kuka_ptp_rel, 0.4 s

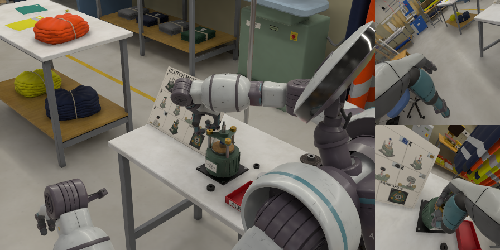R joints 103 33 -85 66 58 -114 136, 852 -356 926, -1 0 -100, -31 -95 0, 4, tips 24 39 132, 28 71 133, 9 54 86. L joints 40 39 11 121 41 -99 11, 639 435 999, 0 0 -100, -100 0 0, 119, tips 21 13 152, 30 -130 154, 6 -130 154. Torso joints 469. Base. Camera -318 857 1924, 63 -60 -49, -69 -73 0

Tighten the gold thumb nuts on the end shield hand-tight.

R: PTP_REL {A1 10.30, A2 0.82, A3 -11.34, A4 1.60, A5 9.91, A6 2.06, A7 0.29}
R: GRIP(25.0)
R: SET_thumb({thumb_x 0.1, thumb_y -1.4, thumb_z -0.4})
R: SET_index({index_x -2.9, index_y 11.2, index_z -0.4})
R: SET_middle({middle_x 0.0, middle_y 0.4, middle_z 2.2})
L: PTP_REL {A1 0.09, A2 -0.11, A3 -0.49, A4 -0.40, A5 -0.32, A6 0.18, A7 -0.03}
SET_torso({t1 1.2})
SET_base({forward 0.0, left 0.2, turn_left -0.11})
